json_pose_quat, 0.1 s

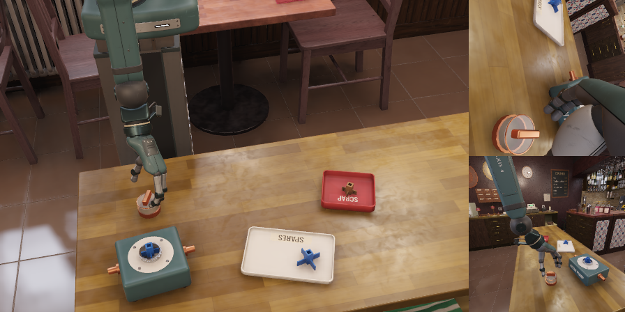R 536 39 874, 8 -35 -93, 82 56 -14, 76, tips 15 1 124, 21 92 125, 4 92 125. Camera 1498 205 1813, -75 4 -66, 9 100 -4
{"arm": {"position": [0.536, 0.039, 0.874], "rotation": [0.119, 0.448, 0.875, -0.141], "gripper": 0.076, "thumb": [0.015, 0.001, 0.124], "index": [0.021, 0.092, 0.125], "middle": [0.004, 0.092, 0.125]}}

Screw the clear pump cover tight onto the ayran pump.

{"arm": {"position": [0.535, 0.040, 0.872], "rotation": [0.118, 0.449, 0.874, -0.140], "gripper": 0.070, "thumb": [0.015, 0.006, 0.124], "index": [0.021, 0.087, 0.125], "middle": [0.004, 0.087, 0.125]}}
